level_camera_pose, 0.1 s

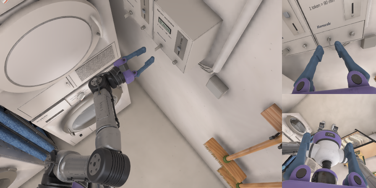R -98 809 -154, 0 100 0, -13 0 -99, 100. L -7 916 467, 79 3 61, 61 0 -79, 34. Camera 942, -3 94 33, 100 3 0
R475702211500600500487500401100 L498729367579503561561500421034

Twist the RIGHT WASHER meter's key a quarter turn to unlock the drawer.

R475702212 L500729368
